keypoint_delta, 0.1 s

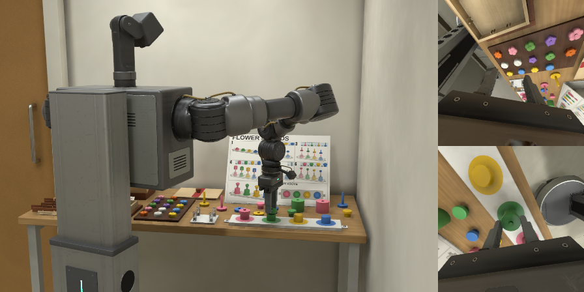R 181 514 1684, 0 100 1, -47 1 -88, 39. L -291 430 1830, 32 90 -30, 68 0 73, 54. Base. Camera 574, 0 17 99, 100 1 0

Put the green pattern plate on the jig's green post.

R500506500498500497502500504 L500500500 B500500500
